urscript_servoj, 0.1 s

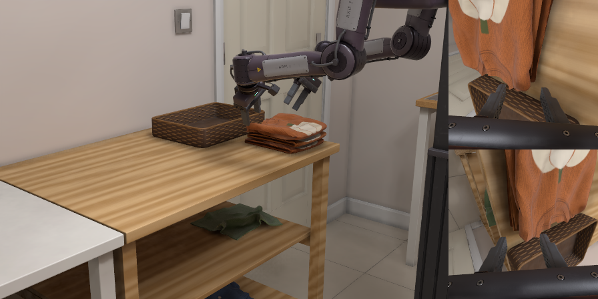R joints 6 -10 22 79 -59 -65 40, 507 -123 928, 28 48 -83, 0 87 50, 50. L joints 5 -2 8 80 -59 -56 54, 505 100 928, 28 -48 -83, 0 87 -50, 53. Torso joints 947. Base. Camera -591 1471 1341, 63 -72 -29, -75 -66 -1
servoj([0.1131, -0.1780, 0.3846, 1.3867, -1.0322, -1.1297, 0.6949]) # right
rq_move(139) # right
servoj([0.0909, -0.0270, 0.1436, 1.3902, -1.0293, -0.9772, 0.9378]) # left
rq_move(133) # left
set_torso([0.947])
set_base([0.000, 0.000, 0.0000])

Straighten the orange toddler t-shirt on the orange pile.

servoj([0.1080, -0.1756, 0.4051, 1.4268, -1.1095, -1.1390, 0.7533]) # right
rq_move(127) # right
servoj([0.0817, -0.0359, 0.1775, 1.4317, -1.0861, -0.9948, 0.9764]) # left
set_base([0.000, 0.000, -0.0003])
